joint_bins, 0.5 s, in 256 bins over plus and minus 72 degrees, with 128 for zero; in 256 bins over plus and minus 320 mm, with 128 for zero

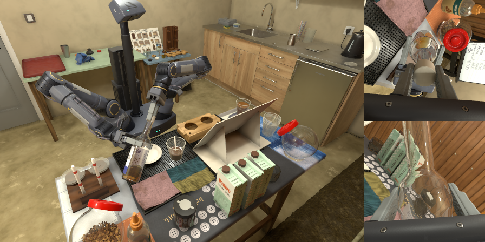R joints 63 27 59 124 -51 -35 131, 542 -188 192, 87 49 0, 35 -62 70, 74. L joints 3 44 74 82 121 -59 113, 487 -125 274, 38 -60 -71, 51 -50 70, 32. Torso joints 385. Base. Camera 1172 -428 782, -68 46 -58, 56 83 0

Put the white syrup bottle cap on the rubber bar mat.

128 128 128 128 128 128 128 147 128 125 126 128 132 129 147 0 128 128 128 128
